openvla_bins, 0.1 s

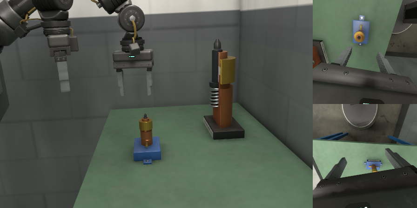R -236 -56 743, 5 96 28, -32 -25 91, 110. L -61 -38 862, 5 96 28, -99 2 11, 70. Base. Camera 1246, -5 -96 -28

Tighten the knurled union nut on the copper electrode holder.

128 128 128 128 128 128 255 123 124 131 128 128 128 163 128 128 128
